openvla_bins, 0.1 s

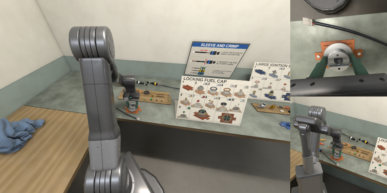R -95 71 831, 0 75 66, -99 -10 12, 59. Camera 643, 0 -75 -67

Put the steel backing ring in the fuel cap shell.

128 123 124 128 128 128 154
